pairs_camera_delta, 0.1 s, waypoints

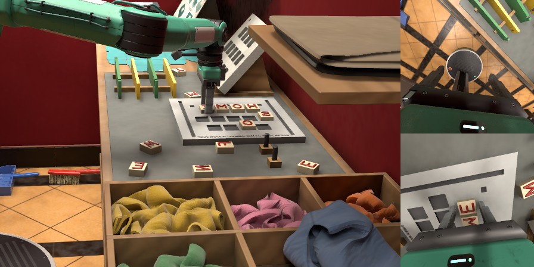R 18 -79 1827, -5 93 37, -16 -37 92, 56. L -431 -397 1928, -4 93 36, 64 30 -71, 110. Base. Camera 636, 4 -93 -37

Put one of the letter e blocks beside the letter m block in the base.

R: position x=+0 y=+0 z=+0 rotation rx=-0.3 ry=+0.4 rz=-0.9 grip=-1 | L: position x=+0 y=+0 z=+0
